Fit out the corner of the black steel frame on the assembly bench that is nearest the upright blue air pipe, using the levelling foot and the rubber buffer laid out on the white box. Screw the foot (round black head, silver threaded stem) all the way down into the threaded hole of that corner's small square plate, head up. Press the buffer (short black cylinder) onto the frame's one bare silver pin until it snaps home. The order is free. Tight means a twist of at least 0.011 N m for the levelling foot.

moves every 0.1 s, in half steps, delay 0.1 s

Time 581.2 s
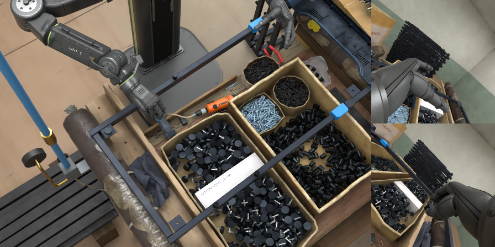C567 R490830399529591471570459441006t513529604i520549605m505547605r492536547l482535543e397793463 L573792445446516417416502554081t513510603i518411604m503411605r489410602l476412586e620826540

R436504557533482536500e489488529
R439506555531482535500e493496521
R443514550529484531500e493496517
R452522545524486526500e496494514
R464530537
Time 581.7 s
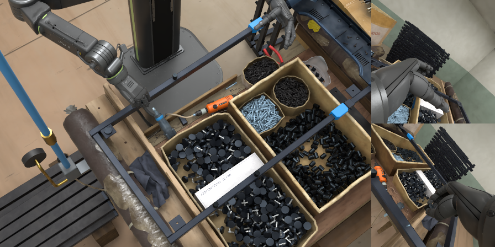C567 R477832410508599492583489445006t513529604i520549605m505547605r492536547l482535543e394790469 L573792445447516417416502554081t513510603i518411604m503411605r489410602l476412586e620826540

R475532528509494509500t499512496i499494498
R487524518t499510497i499495499m500496498
Rt499508498i500496499m500497498
hold
Rm500496498
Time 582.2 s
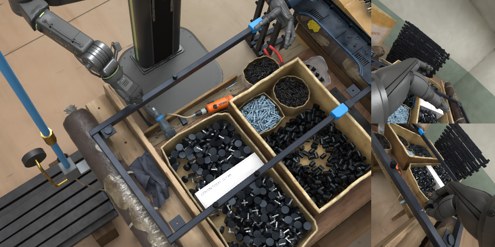C567 R472837415501600500585499448007t513529604i520549605m505547605r492536547l482535543e393789472 L573792445447516417416502554081t513510603i518411604m503411605r489410602l476412586e620826540

R500500502
hold
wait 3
R501498504
hold
Rt501509497
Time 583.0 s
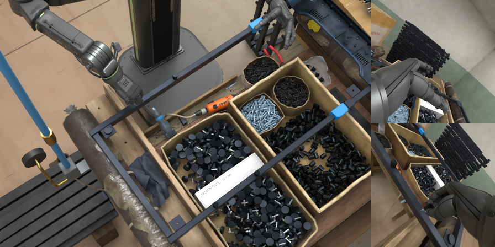C567 R472837415501600500585499448007t512528604i520549605m505547605r492536547l482535543e393789472 L573792445447516417416502554081t513510603i518411604m503411605r489410602l476412586e620826540

hold
hold
R502508502
R502518500500500502500
R504526501
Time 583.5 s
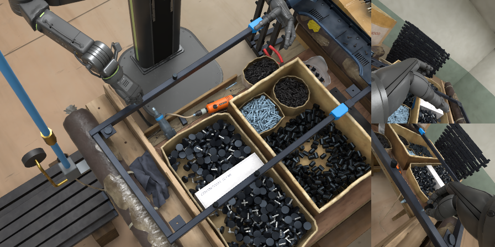C567 R472838415501600500585499448007t513529604i521549605m505547605r492536547l482535543e393789472 L573792445447516417416502554081t513510603i518411604m503411605r489410602l476412586e620826540

R502528500
R502522500
R502514502
R502508502
R501506504
